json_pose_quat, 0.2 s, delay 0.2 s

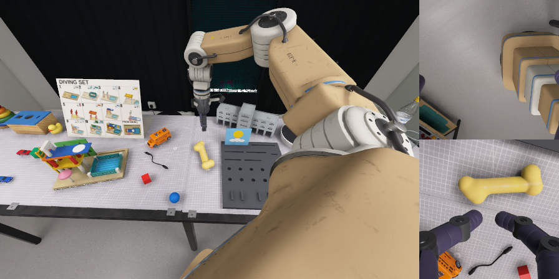R 435 -444 929, 0 0 -100, -77 64 0, 12, tips 0 -15 146, 0 14 146. L 406 358 1134, 0 0 -100, 0 -100 0, 126, tips 0 75 146, 0 -74 147. Base. Head -50 45. Camera 77 -58 1375, 45 -54 -71, -76 -64 1
{"right": {"position": [0.435, -0.444, 0.929], "rotation": [0.001, 0.425, -0.905, 0.000], "gripper": 0.012, "thumb": [0.000, -0.015, 0.146], "index": [0.000, 0.014, 0.146]}, "left": {"position": [0.406, 0.358, 1.134], "rotation": [0.001, 1.000, 0.000, -0.001], "gripper": 0.126, "thumb": [0.000, 0.075, 0.146], "index": [0.000, -0.074, 0.147]}, "base": [0.000, 0.000, 0.000], "head": [-0.871, 0.784]}

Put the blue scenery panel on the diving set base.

{"right": {"position": [0.434, -0.447, 0.929], "rotation": [-0.001, 0.425, -0.905, -0.002], "thumb": [0.000, -0.014, 0.146]}, "left": {"position": [0.404, 0.354, 1.136], "rotation": [-0.001, 1.000, 0.000, -0.001]}, "base": [-0.012, -0.066, -0.177], "head": [-0.868, 0.783]}
